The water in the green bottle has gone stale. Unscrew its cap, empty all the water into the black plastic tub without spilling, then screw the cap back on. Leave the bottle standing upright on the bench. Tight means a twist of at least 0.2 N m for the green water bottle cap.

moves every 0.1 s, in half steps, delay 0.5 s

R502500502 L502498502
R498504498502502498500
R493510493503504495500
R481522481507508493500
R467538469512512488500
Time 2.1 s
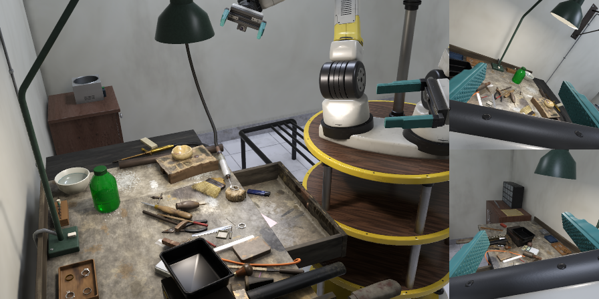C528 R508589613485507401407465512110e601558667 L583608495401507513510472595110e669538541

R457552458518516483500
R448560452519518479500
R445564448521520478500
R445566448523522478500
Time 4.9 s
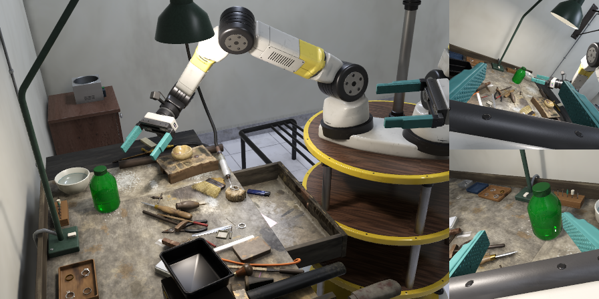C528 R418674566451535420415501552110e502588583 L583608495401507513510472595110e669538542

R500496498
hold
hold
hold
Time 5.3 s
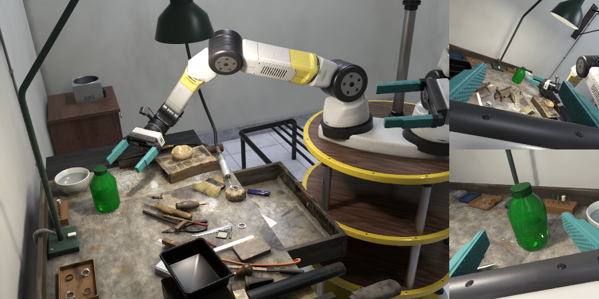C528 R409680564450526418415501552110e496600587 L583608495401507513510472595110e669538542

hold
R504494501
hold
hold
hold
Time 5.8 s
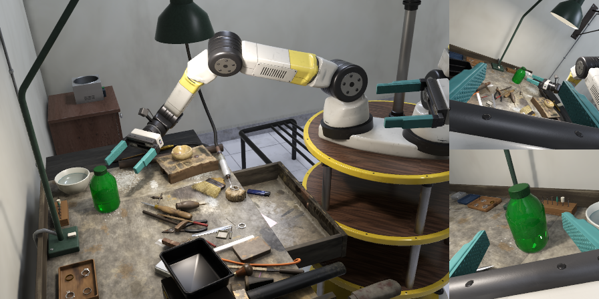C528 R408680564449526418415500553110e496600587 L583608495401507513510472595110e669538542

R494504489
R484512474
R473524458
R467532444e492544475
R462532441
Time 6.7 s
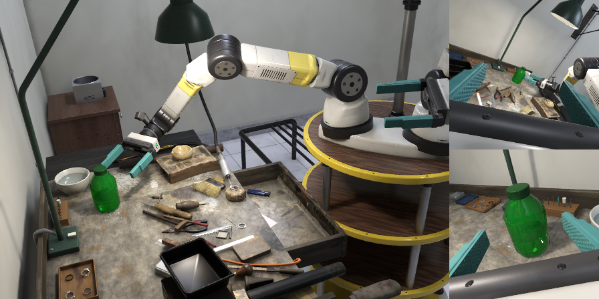C528 R404684557450526418415501552110e494606584 L583608495401507513510472595110e669538542

R489504480
R496500490
hold
hold
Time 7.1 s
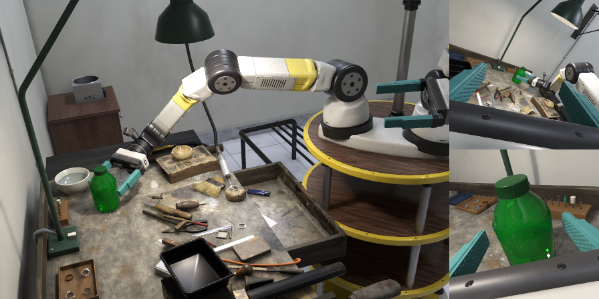C528 R396690545449526418415500552110e493615581 L583608495401507513510472595110e669538542

R502496502500500500493
hold
hold
hold
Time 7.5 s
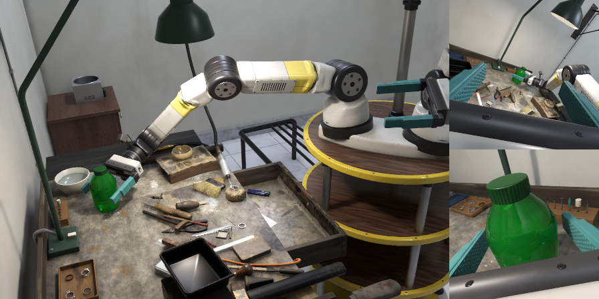C528 R394692541449526418415500553110e493616580 L583608495401507513510472595110e669538542

R502498500500500500493
hold
R502498502500500500493
R502496502
R502496502500500500493
hold
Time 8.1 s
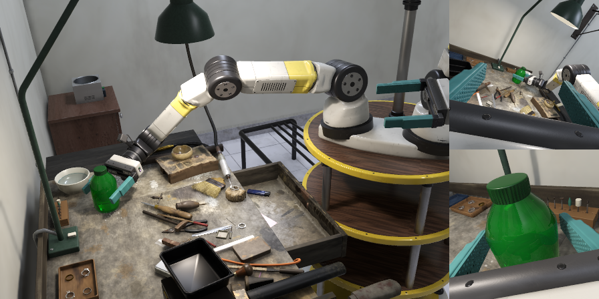C528 R394691541449526418415500553098e493616580 L583608495401507513510472595110e669538542

R504498499500500500493
hold
R502498500500500500493
hold
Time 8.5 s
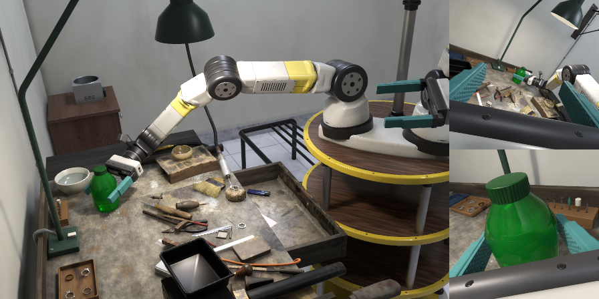C528 R393691541449526418415500553084e493616580 L583608495401507513510472595110e669538542

hold
hold
R508486497500500502493e504494487 L489498498486502500500
R515470490500500502504 L474496492469502499496
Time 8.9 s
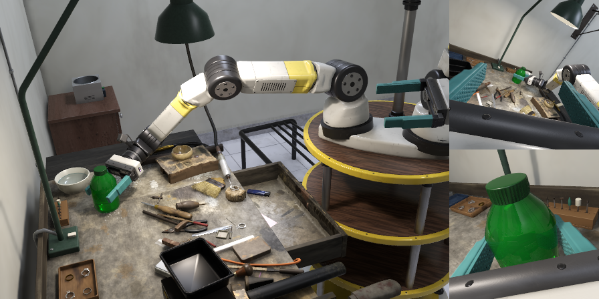C528 R394692541449526418415500553078e493616580 L583608495401507513510472595110e669538542

R527446476498498502500 L453496485447504498500
R539430467500496502500 L436494480427506497492
R555430453503490506500 L426496477416510495500
R566434443502486510500e531438465 L425496475410512496497
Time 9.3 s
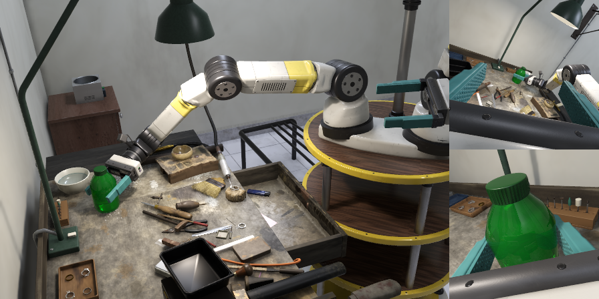C528 R394692541449526418415500553078e493616579 L583608495401507513511473596110e669538542

R573442436502482514500e533448462 L425496475410514496500
R578448431504478515500e533454464 L428498477410516494497
R582450430504476515500e533456468 L432498478410518494500
R582450430502476516500e536456470 L434500478412522494496
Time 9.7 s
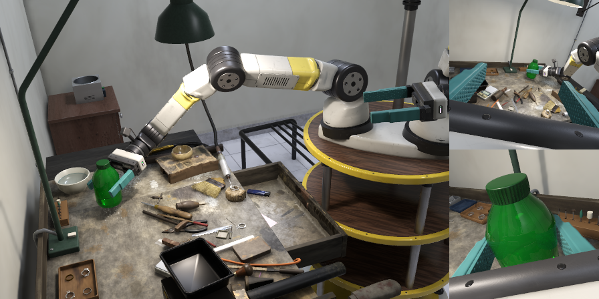C528 R400680535450526417414498551077e498602574 L571608491402516512515516597102e666537541

R580450431503478518500e538458472 L436502480414526491500
R580452429505478517500e540458471 L440502479414528491497
R582454430504478515500e540460473 L442502481414530491500
R584458430504478515500e540464473 L445506482416532491497
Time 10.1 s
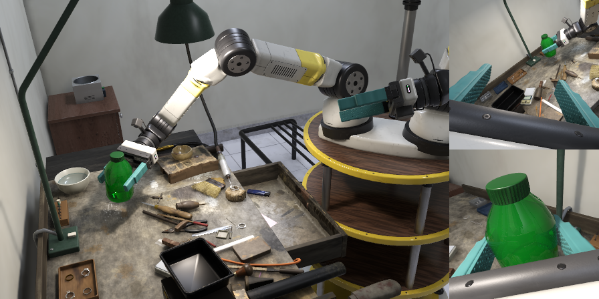C528 R416669521459523412409488539077e506590566 L554607486404528509527572564096e661538537

R584466430502478516500e538470474 L447506484417534489500
R584474428502478516500e536476472 L451506483419538488496
R586482428504478515500e536480472 L453508485421540488500
R586484426504480515500e538482472 L457510484423542488497
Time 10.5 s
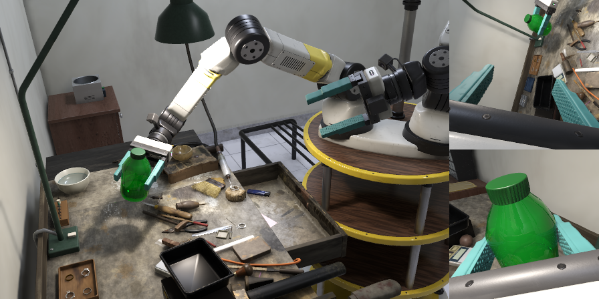C528 R433659506471522407406476523077e515580560 L540608481409540507540592501089e656540532

R586486428504480514500e538484472 L459508486423544488500
R586486428502480514500e538486472 L462510488425546486497
R588486429502478516500e538488472 L464512489427550485500
R586486430504478515500 L466514491429552485496
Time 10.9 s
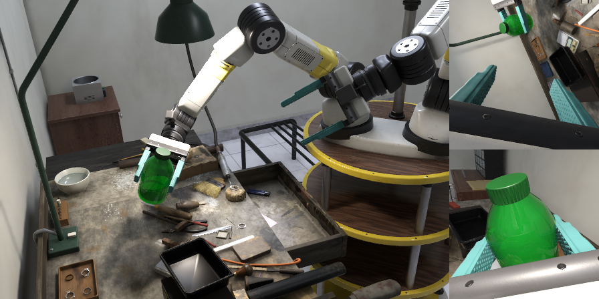C528 R451653491484521404407464508077e524574555 L528610477414551503538568437082e648543527

R581486433504480514500 L470516491430554483500
R574488440502484514500 L470516492430556483497
R554490457502488510500 L474516492432558482500
R534492474501492506500 L476516492436560482497
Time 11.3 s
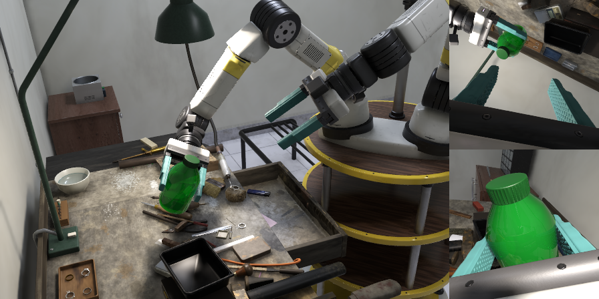C528 R470651475496523403411454493077e533570549 L518612473421561500514517402076e639546523

R515496490 L479518493438562481500
L481522495440562481497
R504496501 L484520499444562480500
L488518498448560480500
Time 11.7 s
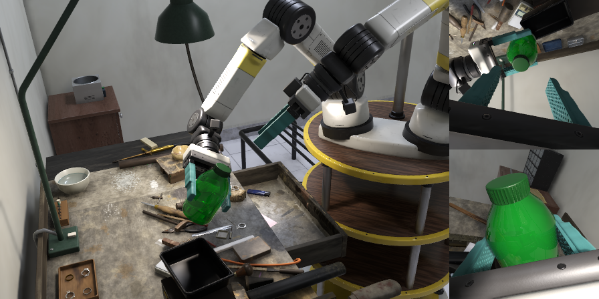C528 R487649461507525403418446480077e540567546 L511616471430571497471467410069e631550520

L493514497461546484500
L496510499476530492500
R502498502 L500504500489514496500
hold
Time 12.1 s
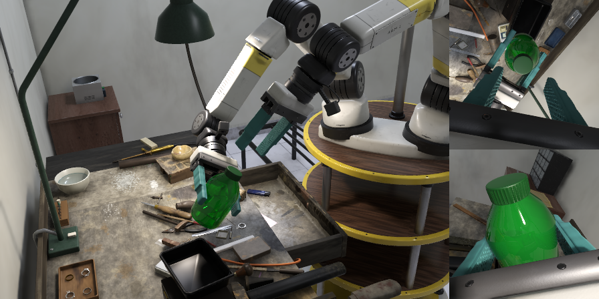C528 R489649459509526404420445478078e540567546 L505621469439579493431443456063e623555517

hold
hold
hold
hold
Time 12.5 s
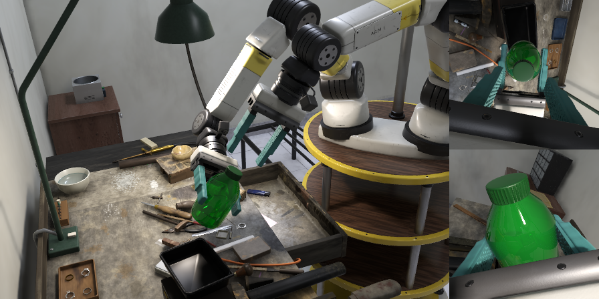C528 R489648459509526404420445478078e540567546 L503624468445583491417445495063e619557516

L506496501
hold
hold
hold
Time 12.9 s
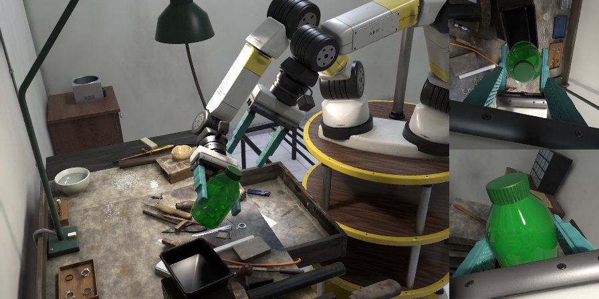C528 R489648459509526404420445478078e540567546 L503624469446583491417445495063e619557516

L494510501498500500495
L486524502498500500491
L478536501
L474540500500500502490
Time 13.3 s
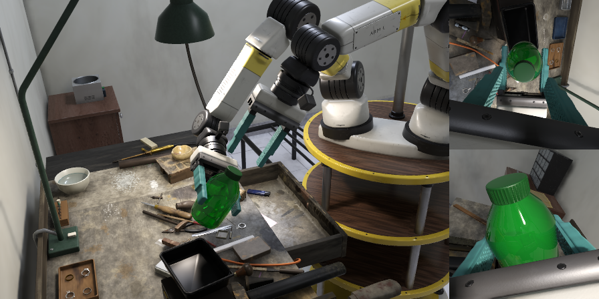C528 R489648459509526404420445478078e540567546 L504624469445583491417445495063e619557516

L478534499
L488522500
hold
L502500502
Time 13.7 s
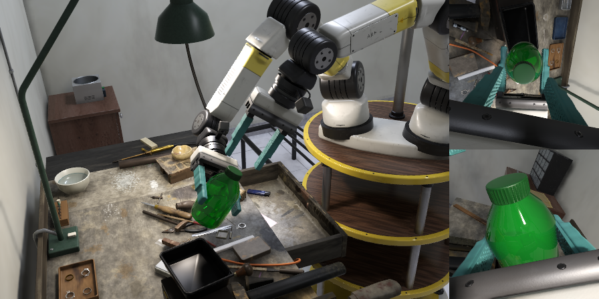C528 R489648459509526404420445478078e540567546 L501627468446583490417445495063e616559515

hold
L504498501500500500460
L504498501500500500460
L502498502500500500460
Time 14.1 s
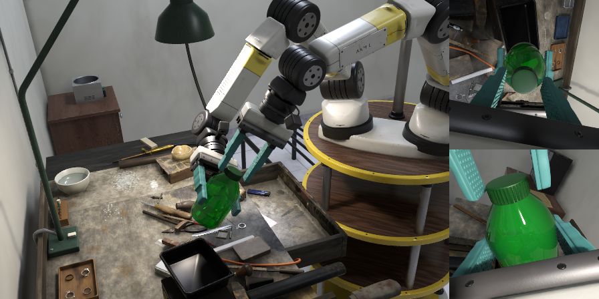C528 R489648459509526404420445478078e540567546 L497634468445583490417444495053e613562513

hold
L502498502500500500460
L504498501500500500490
L504498501500500500490
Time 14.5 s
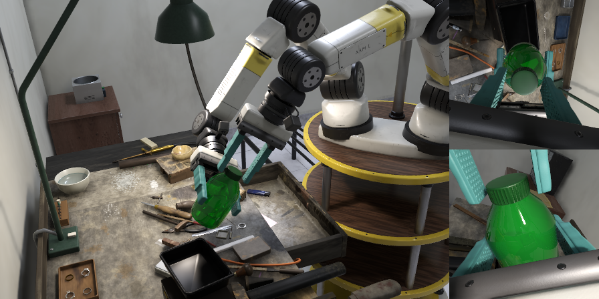C528 R489648459509526404420445478078e540567546 L497634468445583490417444495053e613562513

L504498501500500500490
hold
hold
hold
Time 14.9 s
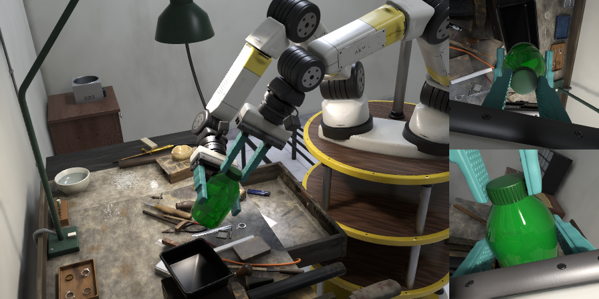C528 R489648459509526404420445478078e540567546 L497634468445583490417445495037e613562513

hold
L504498499511484502500
L504498499523464504500
L504498501539438506500
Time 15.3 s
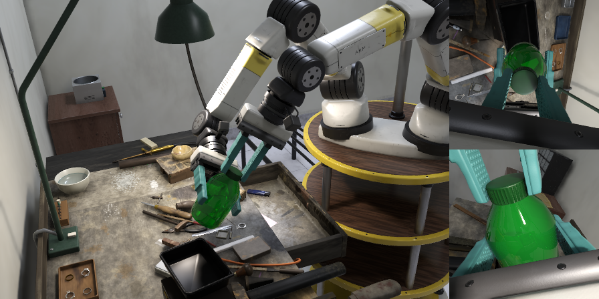C528 R489648459509526404420445478078e540567546 L497634468445583490417445495037e613562513

L504498501552418508500
L504498501558412509500e478496526
L504498501558410509500
L504498501558410509500
L504498501560412509500
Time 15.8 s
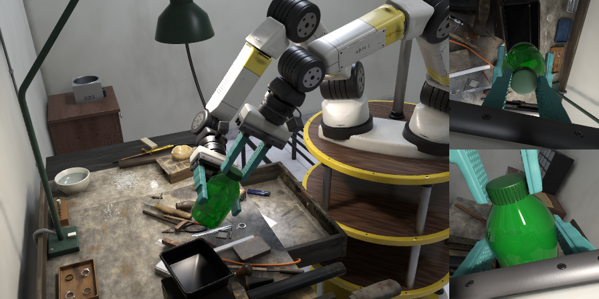C528 R489649459510526404420445477078e540567546 L497634468445583490421444474037e612562515

L504498501560412509500
L504498501558412509500
L505500503558412509500
L504500501560412509500
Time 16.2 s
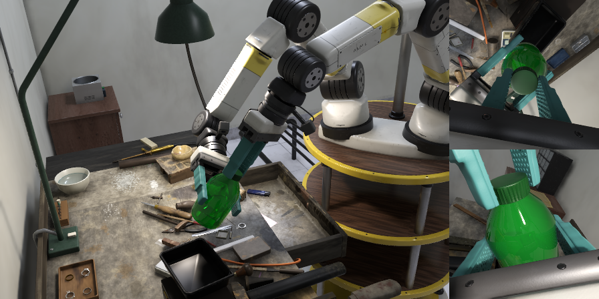C528 R489648459509525404420445478078e540567546 L497634468445583490464465414037e608560521

L504498501560412509500
L505498503560412509500
L505498503560412509500
L505498503560412509500
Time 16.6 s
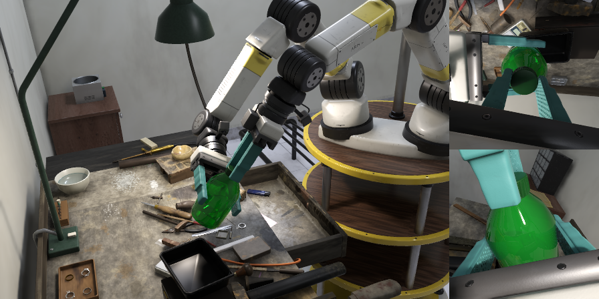C528 R489648459509526404420445478078e540567546 L497634468445583490529507405037e605559525

L505498503560412511500
L505498503558412511500
L505498503560412509500
L503498504560412509500e475512518
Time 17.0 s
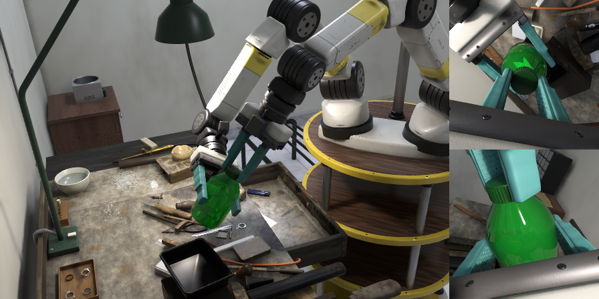C528 R489648459509526404420445478078e540567546 L497634468445583490577545454037e602559530

L505496503558412511500e477510520
L505496503558412511500
L505496503560412511500
L504496501560410511500
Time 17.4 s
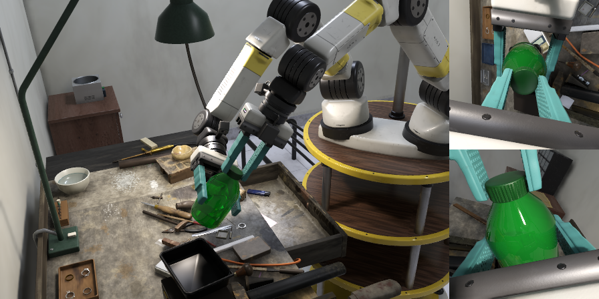C528 R489648459509526404420444478078e540567546 L497633468445583489577555532037e599560534

L504494501558410511500
L504494501554418510500
L504494501533450507500
L504498501512482502500
